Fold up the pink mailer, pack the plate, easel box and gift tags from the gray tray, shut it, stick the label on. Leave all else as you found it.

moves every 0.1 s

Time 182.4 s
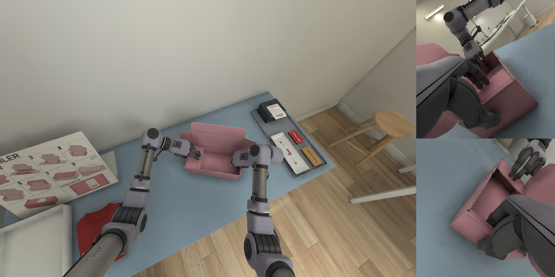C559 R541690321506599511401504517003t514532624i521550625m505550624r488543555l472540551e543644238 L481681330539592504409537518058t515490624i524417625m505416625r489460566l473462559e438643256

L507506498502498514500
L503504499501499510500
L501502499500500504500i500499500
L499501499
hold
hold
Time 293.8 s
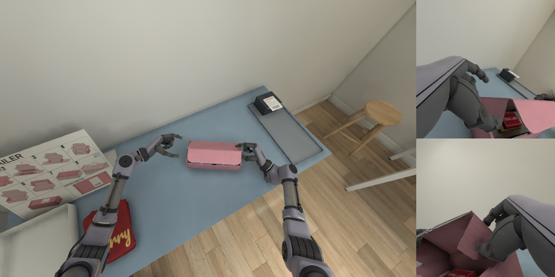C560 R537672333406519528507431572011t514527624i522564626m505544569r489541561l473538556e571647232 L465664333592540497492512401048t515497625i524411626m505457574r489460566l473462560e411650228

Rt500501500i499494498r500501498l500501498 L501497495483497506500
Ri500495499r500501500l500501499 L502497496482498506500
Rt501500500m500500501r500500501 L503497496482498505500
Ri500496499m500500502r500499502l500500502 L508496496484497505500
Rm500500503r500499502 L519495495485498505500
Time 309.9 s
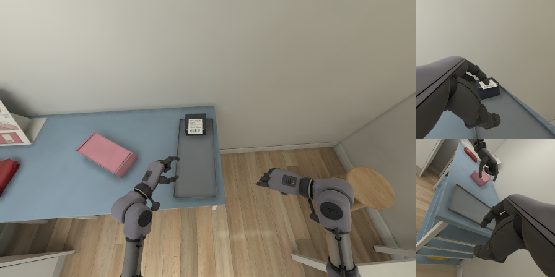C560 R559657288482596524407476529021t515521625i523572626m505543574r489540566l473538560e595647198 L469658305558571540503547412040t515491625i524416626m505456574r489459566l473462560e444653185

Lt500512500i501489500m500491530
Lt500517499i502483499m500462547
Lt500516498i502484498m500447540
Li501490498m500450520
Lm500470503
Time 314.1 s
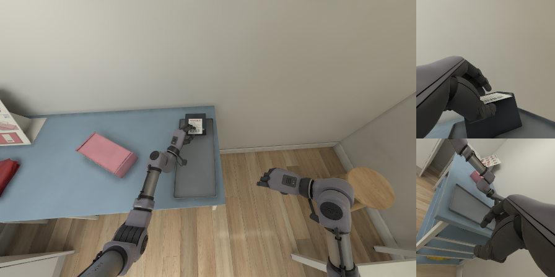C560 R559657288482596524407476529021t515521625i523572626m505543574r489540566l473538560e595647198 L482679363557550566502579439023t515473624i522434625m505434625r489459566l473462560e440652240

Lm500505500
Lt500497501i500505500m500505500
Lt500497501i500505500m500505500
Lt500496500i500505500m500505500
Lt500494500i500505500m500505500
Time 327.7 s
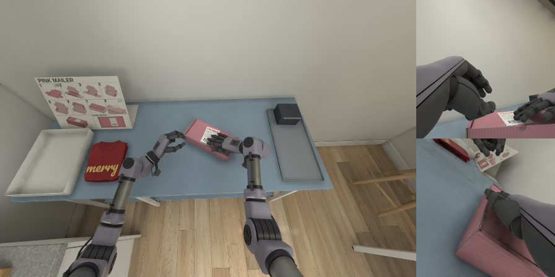C561 R523692335478597513416475547029t555604574i530643597m505653603r480645597l456622585e543640241 L472662336582541541493577437016t516469624i522438625m505438625r489460566l473462559e417650223

Rm500501498
Rm500496504
Rm500499500
R499503499498501498500m500496503
R498503498498503498500m500499499r500499501
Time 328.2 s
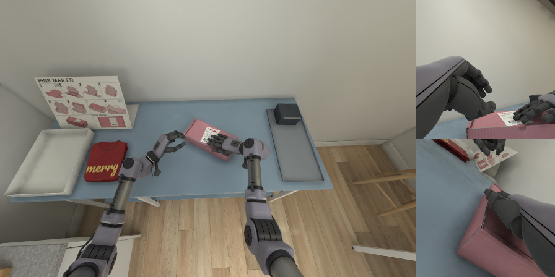C561 R523692334477596514416473548030t555604574i530643597m505654602r480645597l456622585e544641241 L472662336582541541493577437016t516469624i522438625m505438625r489460566l473462559e417650223

R497503497498504498500m500496503
R497503497498505498500m500497501
R498502498499505498500i500499501m500498500r500498502
R498503498499504498500i500499502m500497502
R499503498498504498500m500498501
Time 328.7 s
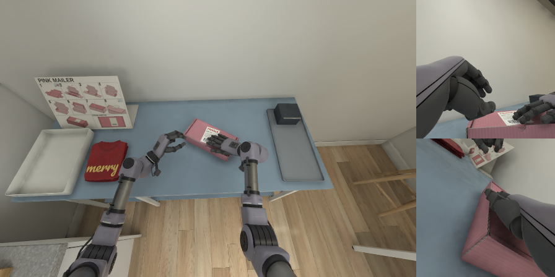C561 R521692333479597515420474554030t555604574i530643597m505654599r480646596l456622585e541643237 L472662336582541541493577437016t516469624i522438625m505438625r489460566l473462559e417650223

hold
Ri500500501m500498502r500497503
Rm500498503
Ri500500501m500498504r500497504
R501499500i500498503
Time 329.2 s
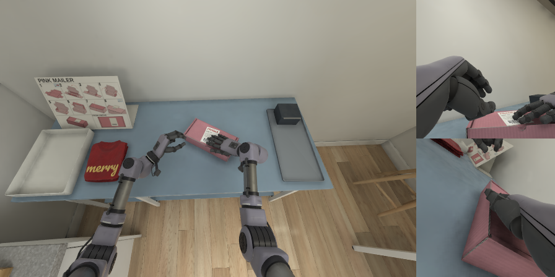C561 R521692333479597515421474555030t555604574i530644597m505654599r480646596l456622585e540643236 L472662336582541541493577437016t516469624i522438625m505438625r489460566l473462559e417650223

R501494500i500496504m500497504
R500494500i500499500m500497504r500497504
Ri500501498m500498504r500498501
Rm500500501r500501499
R500500501500500500500r500502497
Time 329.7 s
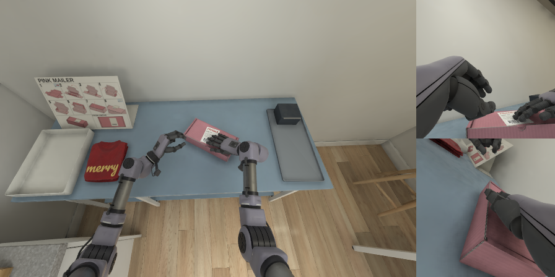C561 R521690333480597514421476556028t555604574i530643597m505652604r480644599l456622585e539643236 L472662336582541541493577437016t516469624i522438625m505438625r489460566l473462559e417650223

Rm500502498
R501500500
R504498505500498500500m500501499
R514495517500492500500
R521493528500490500500
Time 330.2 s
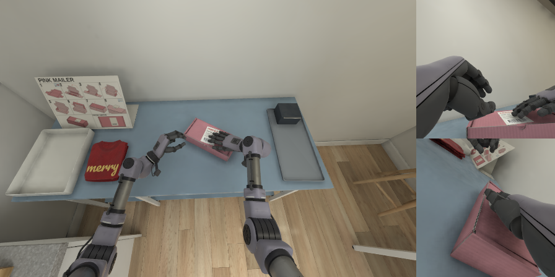C561 R525689338479597513417476550029t555604574i530643597m505653602r480645597l456622585e543640242 L472662336582541541493577437016t516469624i522438625m505438625r489460566l473462559e418650223

R520496534
R513504528
R505512514500500500500
R502514503
R500509499
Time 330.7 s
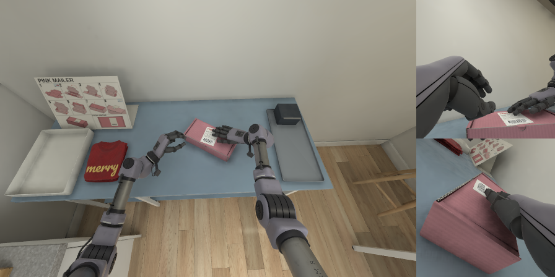C561 R530692348478597512415475547031t555604574i530644596m505656598r480646595l456622585e552627257 L472662336582541541493577437016t516469624i522438625m505438625r489460566l473462559e417651223

R499506498
R499505498m500496504
Rm500496505
Ri500499502r500498503
Ri500498502
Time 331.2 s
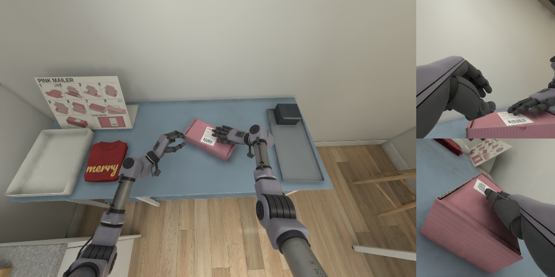C561 R530692348477596513416474547032t555604574i530644595m505656598r480646595l456622585e552627257 L472662336582541541493577437016t516469624i522438625m505438625r489460566l473462559e417650223

R499501498i500498503m500495506r500497504
R500493498m500494507
R503485495m500494507
R511479488i500499500
R518477481i500501498m500501499r500501499
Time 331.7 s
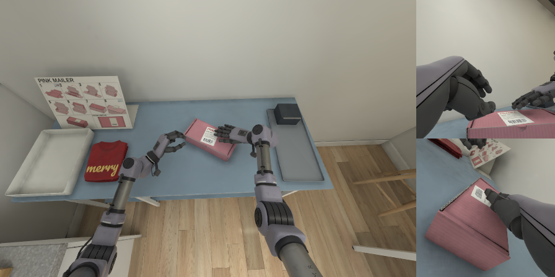C561 R533685344479597512415475547027t555604574i530642598m505650606r480644599l456622585e551632252 L472662336582541541493577437016t516469624i522438625m505438625r489460566l473462559e417650223

R525478475i500501499m500503497
R529478471i500501499m500503496
R530478469
R530477469
R530478470
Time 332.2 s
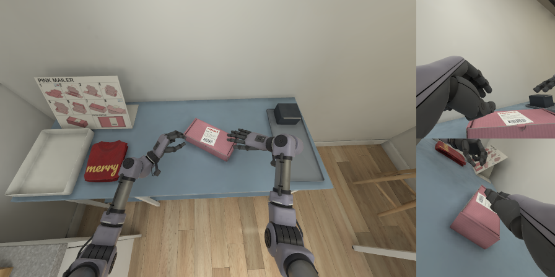C561 R549672328479597513415476548029t555604574i530643597m505653602r480645598l456622585e560643238 L472662336582541541493577437016t516469624i522438625m505438625r489460566l473462559e417650223

R526481475
R514490486
R503497496
hold
hold
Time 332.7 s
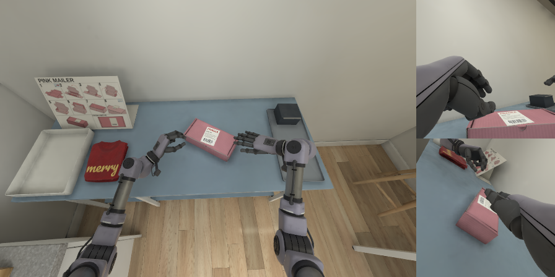C561 R554669323479597512415476548029t555604574i530643597m505653602r480645598l456622585e567645233 L472662336582541541493577437016t516469624i522438625m505438625r489460566l473462559e417650223

hold
hold
hold
hold
hold
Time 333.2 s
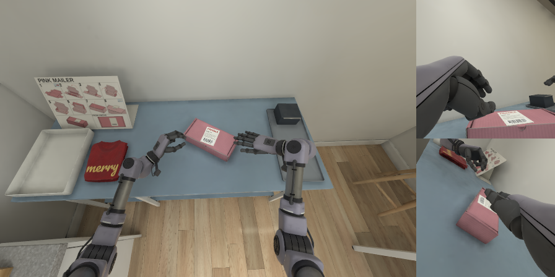C561 R554669323479597512415476548029t555604574i530643597m505653602r480645598l456622585e567645233 L472662336582541541493577437016t516469624i522438625m505438625r489460566l473462559e417650223

hold
hold
hold
hold
hold
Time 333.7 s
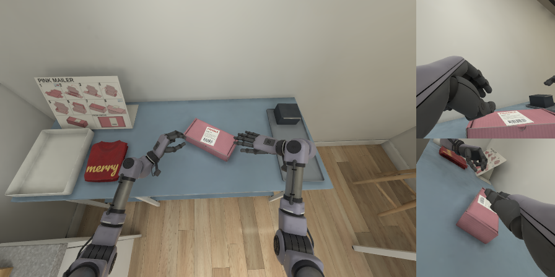C561 R554669323479597512415476548029t555604574i530643597m505653602r480645598l456622585e567645233 L472662336582541541493577437016t516469624i522438625m505438625r489460566l473462559e417650223

done
